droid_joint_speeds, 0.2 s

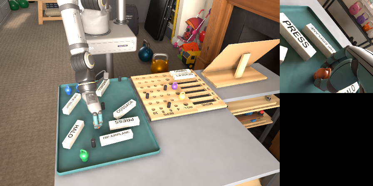R joints 31 55 21 98 10 -5 -38, 565 -69 30, 0 0 -100, 100 8 0, 21, tips 12 21 104, 18 54 105, 3 54 105. Torso joints 516. Base. Camera 1096 -95 548, -76 26 -60, 29 96 5

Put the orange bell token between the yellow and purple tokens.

[0.01, -0.29, 0.12, 0.23, -0.05, 0.12, -0.03, 0.93, 0.003, -0.016, 0.003, 0.000, 0.000, 0.000, 0.000, -0.006, -0.002, 0.000, 0.000, 0.000, 0.00]
